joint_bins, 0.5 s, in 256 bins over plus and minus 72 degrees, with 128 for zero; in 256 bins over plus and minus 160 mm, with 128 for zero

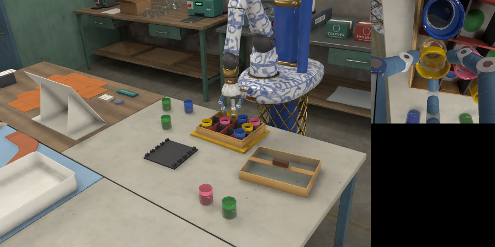R joints -1 24 3 139 -3 18 22, 360 20 83, -1 0 -100, 96 -27 -1, 40, tips 0 -28 146, 24 14 146, -25 14 146. Torso joints 578. Base. Camera 1631 980 887, -62 -62 -47, -68 73 -8

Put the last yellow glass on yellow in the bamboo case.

127 132 127 128 128 125 129 48 128 114 134 144 137 137 111 138 138 128 128 128 128
